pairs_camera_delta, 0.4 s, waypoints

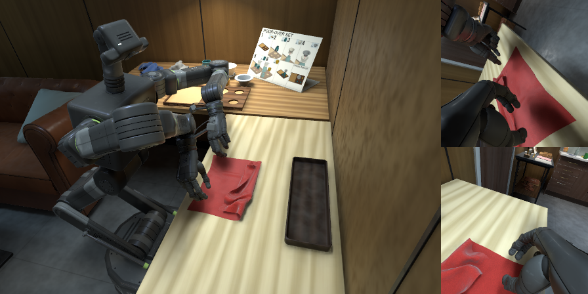R -49 140 886, 45 78 43, -29 58 -76, 34, tips 15 22 124, 23 71 125, 6 71 125, -10 40 66, -22 39 59. L 15 12 1055, 46 78 42, 29 -58 76, 35, tips 15 -22 124, 23 -72 125, 6 -72 125, -10 -40 66, -22 -39 60. Base. Camera 696, -7 -81 -59

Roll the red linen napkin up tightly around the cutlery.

R: position x=-27 y=+4 z=+16 rotation rx=+5.1 ry=-10.3 rz=+13.6 grip=+1 thumb thumb_x=+0 thumb_y=+0 thumb_z=+0 index index_x=+1 index_y=+1 index_z=+0 middle middle_x=+0 middle_y=+0 middle_z=+0 ring ring_x=+0 ring_y=+0 ring_z=+0 little little_x=+1 little_y=+0 little_z=-1 | L: position x=-29 y=+4 z=+14 rotation rx=+4.8 ry=-10.6 rz=+13.9 grip=+1 thumb thumb_x=+0 thumb_y=+1 thumb_z=+0 index index_x=+0 index_y=-1 index_z=+0 middle middle_x=+0 middle_y=+1 middle_z=-1 ring ring_x=+0 ring_y=+0 ring_z=+0 little little_x=+0 little_y=+0 little_z=+0 | base forward=+0 left=+0 turn_left=+0.0
